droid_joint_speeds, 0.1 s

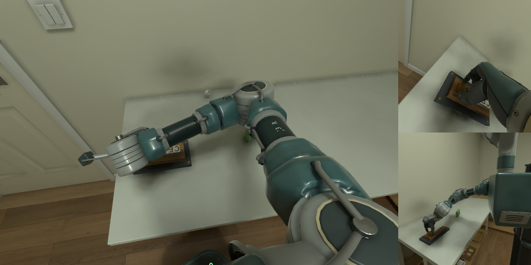R joints 71 31 -93 119 29 -101 106, 494 -34 57, 10 -4 -99, 93 -34 11, 13, tips 15 27 124, 15 65 125, 6 45 63, -10 42 56, -22 42 51. Torso joints 663. Base. Head -29 52. Camera 119 -39 577, 54 -30 -79, -49 -87 0

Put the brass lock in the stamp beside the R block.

[-0.02, 0.07, 0.17, -0.16, 0.36, 0.21, -0.19, 1.00, 0.000, 0.000, 0.000, 0.000, 0.000, 0.000, 0.000, 0.000, 0.000, 0.000, 0.000, 0.000, 0.000, 0.000, 0.000, 0.000, 0.000, 0.000, 0.00, 0.00, 0.00]
